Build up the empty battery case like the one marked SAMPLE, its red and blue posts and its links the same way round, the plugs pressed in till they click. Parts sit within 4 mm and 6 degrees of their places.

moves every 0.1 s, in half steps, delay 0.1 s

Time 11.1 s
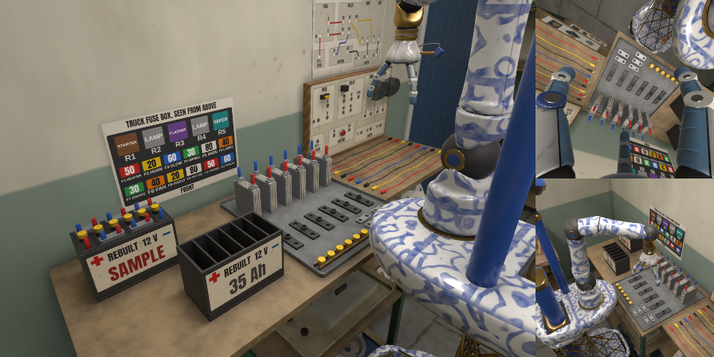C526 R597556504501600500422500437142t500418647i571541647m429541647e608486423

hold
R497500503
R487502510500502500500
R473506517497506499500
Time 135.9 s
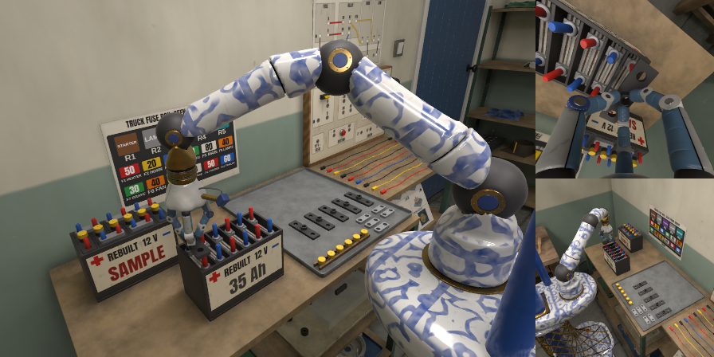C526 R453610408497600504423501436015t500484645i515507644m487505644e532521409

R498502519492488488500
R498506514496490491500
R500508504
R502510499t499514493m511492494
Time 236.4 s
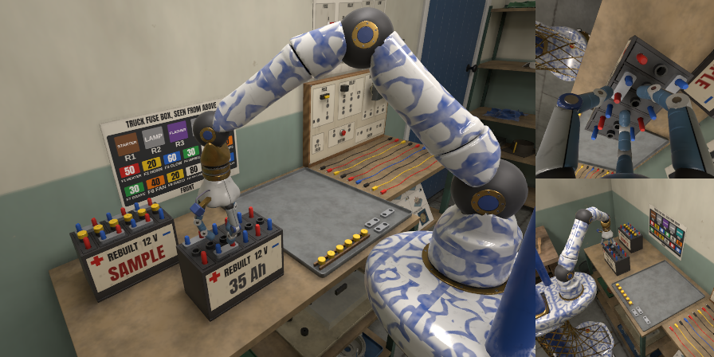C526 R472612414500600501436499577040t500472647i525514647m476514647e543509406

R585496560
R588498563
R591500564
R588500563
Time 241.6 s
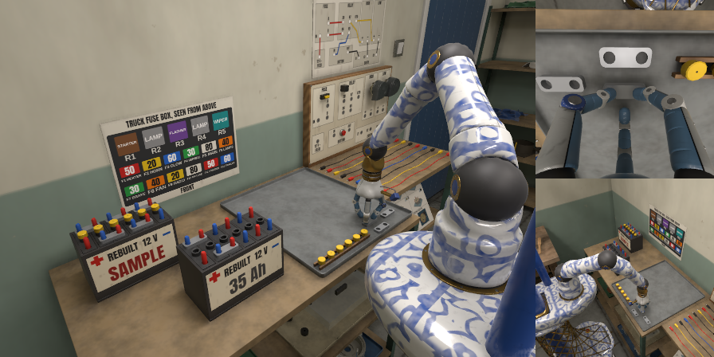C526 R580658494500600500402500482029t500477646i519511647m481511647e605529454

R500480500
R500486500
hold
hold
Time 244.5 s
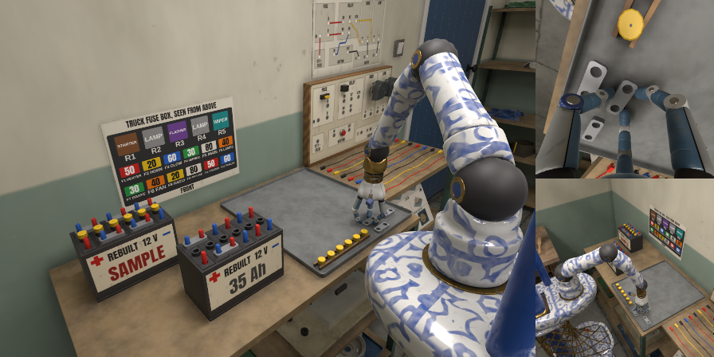C526 R581659492500600500435500576032t500476647i520512647m479513647e595527453

Rt500503499i498498499m501498499
Rt500509496i491493495m507494496
Rt500516492i484489490m514490491
R500504500t500519491i481486488m518487489
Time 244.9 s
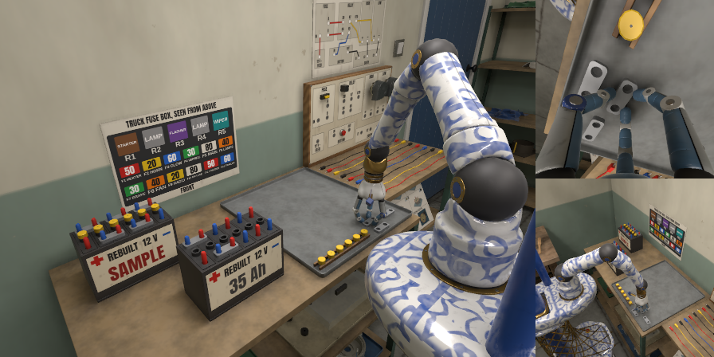C526 R581659492500600500435500576027t500477647i516512647m483512647e595526453

Ri484487489m516488489
Ri490488493m510489493
R500502500i494488495m505489496
R500498500m504489496
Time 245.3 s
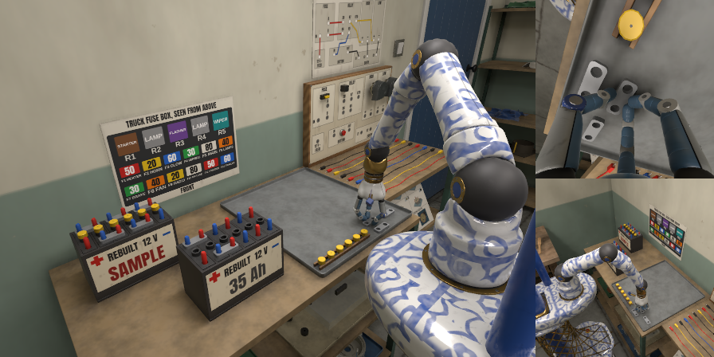C526 R581659492500600500435500576016t500478647i507510642m493511642e595527453

R500492500
R500484500
R500474500i492489493m507489494
R500468500
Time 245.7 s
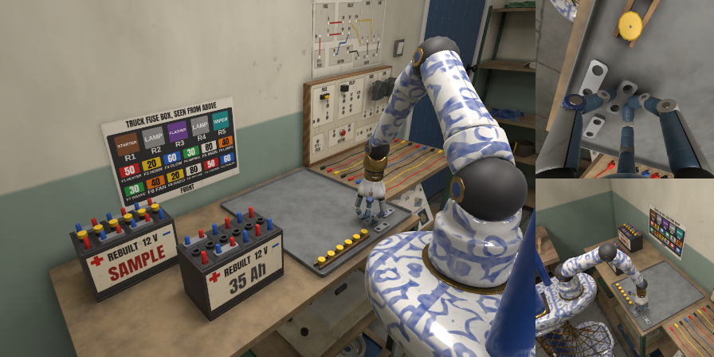C526 R581657492500600500435500576016t500478647i506511643m493511643e595525452

R495458498
R490446493
R471438485
R443442471500500500500
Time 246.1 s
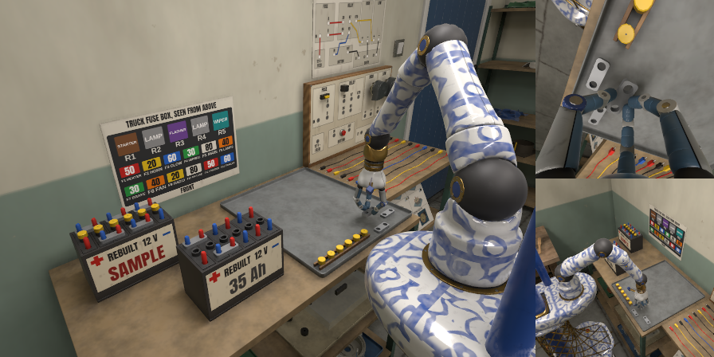C526 R580647491500600500435500576016t500478646i506511643m493511643e596519447

R421448462
R414454456501500502500
R413456454e465468463
R416458455501500502500e465472463
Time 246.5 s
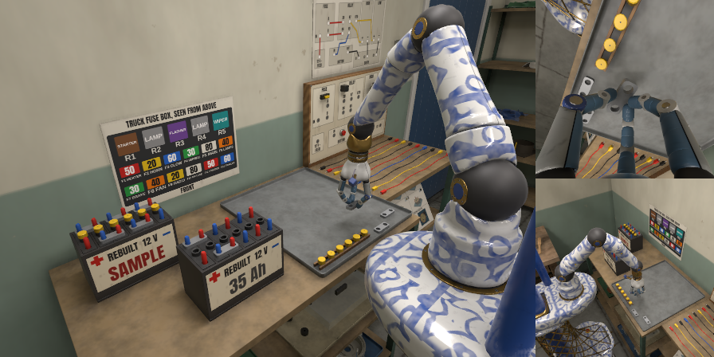C526 R562635483499600501436498576016t500478646i506511643m493511643e588509439

R414458456e465474461
R411458455501500502500e465478463
R411458455
R411456455501500502500t500517493i493488493m508489493
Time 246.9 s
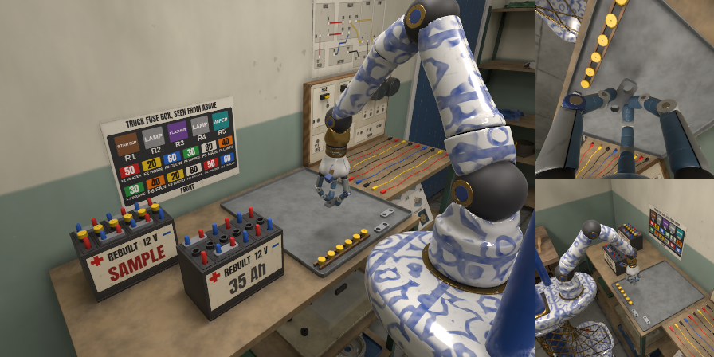C526 R543626473498600503436497576016t500478646i506511643m493511643e580504430

R413456454501500502500
R413458454501500502500
R411458455501500502500
R411460455501500502500
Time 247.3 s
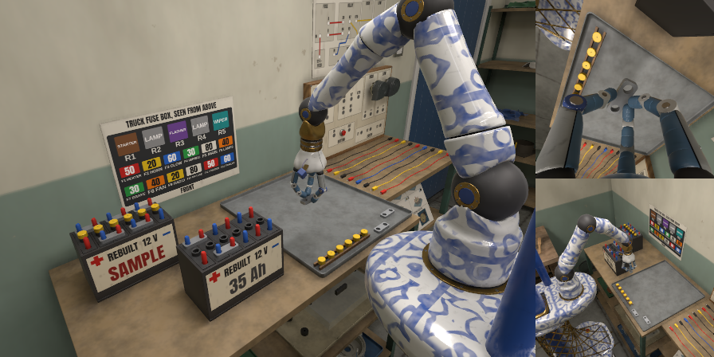C526 R524617463497600504436495576016t500478647i506511643m493511643e573500422

R410466453501500502500
R408474454501500502500
R406482453501500502500
R405490451502500504500
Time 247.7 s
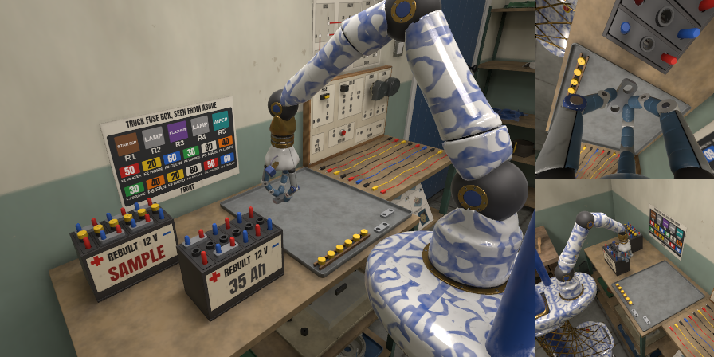C526 R504610454497600505436494577016t500478647i506511643m493511643e565500417

R405496451
R405502451503500503500
R405504451
R407504451e445536495
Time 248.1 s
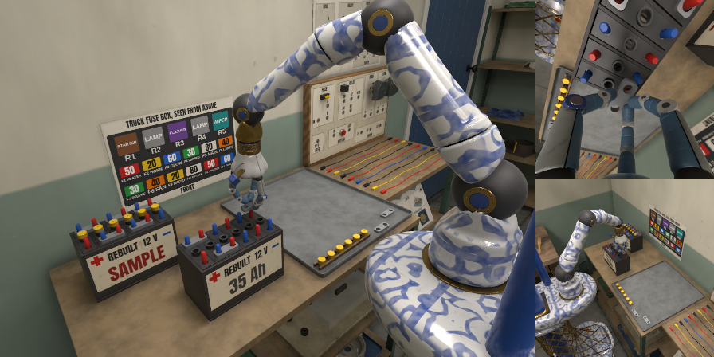C526 R485610445495600507436492577016t500478647i506511643m493511643e553505415

R416504457
R431504466502500504500
R454502477
R482500490
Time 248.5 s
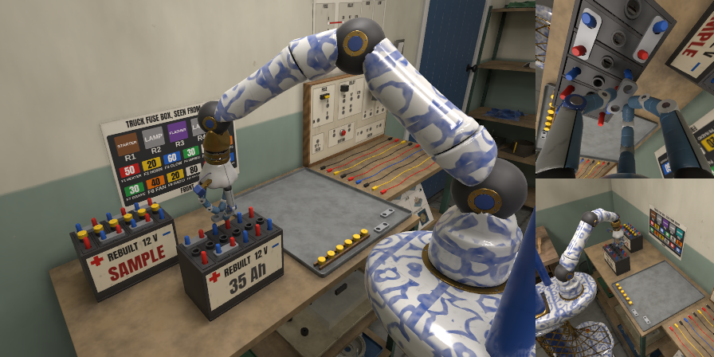C526 R467611435495600508436491577016t500478647i506511643m493511643e541513413

R497500499
hold
hold
R505500502499498503500
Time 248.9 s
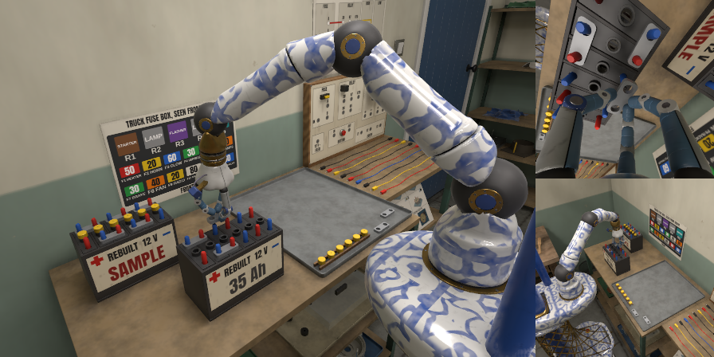C526 R464611434494599508436490576016t500478647i506511643m493511643e540514412

R508500503
R505502502
R501506502
R501510502
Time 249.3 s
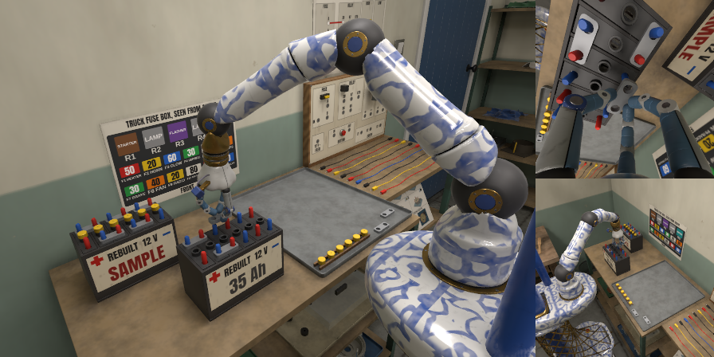C526 R465612434493599508436490576016t500478647i506511643m493511643e541513413

R501512502
R502514499
R502514499
R500508500
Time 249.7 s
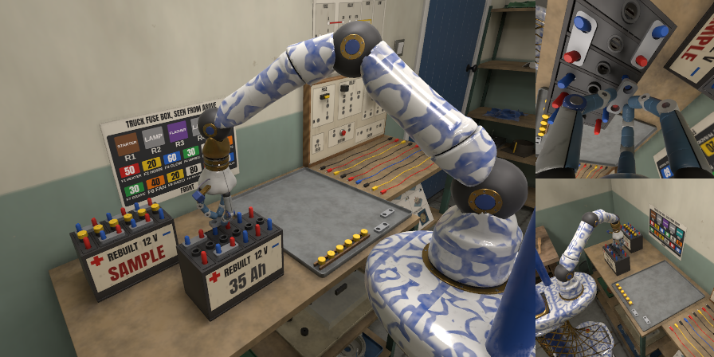C526 R465615434493599507436490576016t500478647i506511643m493511643e540514413

hold
hold
R500512500
R500524500
